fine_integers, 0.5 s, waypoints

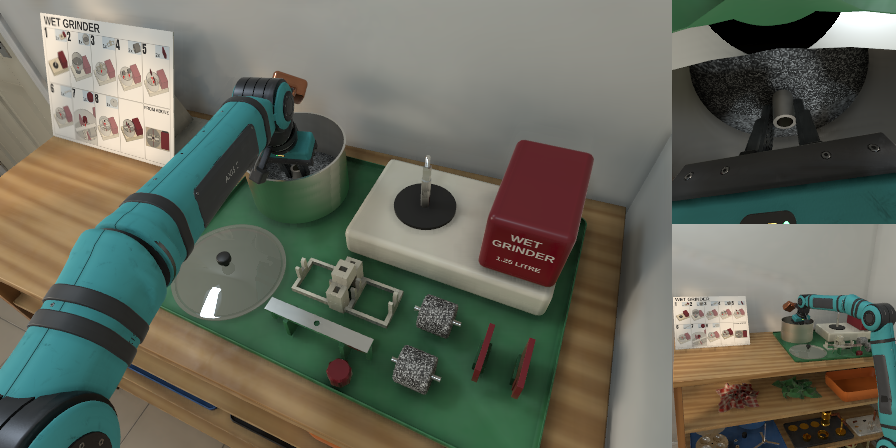R 796 407 53, 28 15 -95, -49 87 0, 25. Base. Camera 383 -163 667, 43 50 -75, 67 -74 -10
79646,40718,5311,-7144,27340,1144,2496,0,0,0

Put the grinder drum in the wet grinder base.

81885,29809,23470,-4570,27839,741,0,4,0,-1
